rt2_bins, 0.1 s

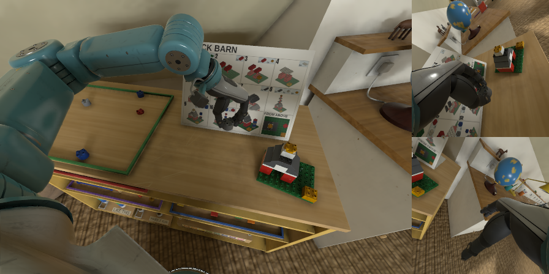R 455 -355 199, 0 0 -100, 100 0 0, 96, tips 15 -12 123, 21 106 124, 4 106 125. L 525 153 162, 0 1 -100, -80 60 1, 23, tips 15 -26 124, 24 -64 126, 6 -65 125. Base. Head 32 49. Camera 230 41 456, 56 35 -76, 53 -85 0

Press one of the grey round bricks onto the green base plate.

0 128 128 128 128 128 128 0 128 128 128 128 128 128 128 128 128 134 106 130 128 128 142 233 128 128 128 128 128 128 128 128 128 128 128 128 128 128
